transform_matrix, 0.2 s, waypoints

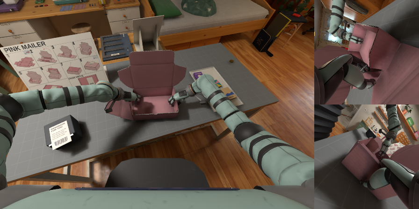R 475 -101 16, -1 16 -99, -7 98 16, 7, tips 13 33 104, 18 50 104, 4 54 104. L 488 134 43, 40 3 -92, -11 99 -1, 24, tips 13 -20 104, 18 -58 105, 3 -57 105. Base. Head 0 55. Camera 82 0 626, 54 0 -84, 0 -100 0
right matrix: -0.997 -0.074 -0.011 0.475 -0.075 0.984 0.165 -0.101 -0.001 0.165 -0.986 0.016; gripper: 0.007; thumb: 0.013 0.033 0.104; index: 0.018 0.050 0.104; middle: 0.004 0.054 0.104
left matrix: -0.909 -0.114 0.401 0.488 -0.109 0.993 0.035 0.134 -0.402 -0.012 -0.915 0.043; gripper: 0.024; thumb: 0.013 -0.020 0.104; index: 0.018 -0.058 0.105; middle: 0.003 -0.057 0.105
base: 0.000 0.000 0.000
head: 0.002 0.959

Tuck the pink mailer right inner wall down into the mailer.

right matrix: -0.997 -0.075 -0.014 0.475 -0.076 0.984 0.160 -0.100 0.002 0.161 -0.987 0.011; gripper: 0.000; thumb: 0.015 0.043 0.100; index: 0.018 0.047 0.103; middle: 0.003 0.055 0.104
left matrix: -0.909 -0.114 0.400 0.489 -0.110 0.993 0.035 0.134 -0.402 -0.012 -0.916 0.043; gripper: 0.017; thumb: 0.013 -0.024 0.104; index: 0.018 -0.054 0.105; middle: 0.003 -0.054 0.105
base: 0.000 -0.001 -0.001
head: -0.005 0.957
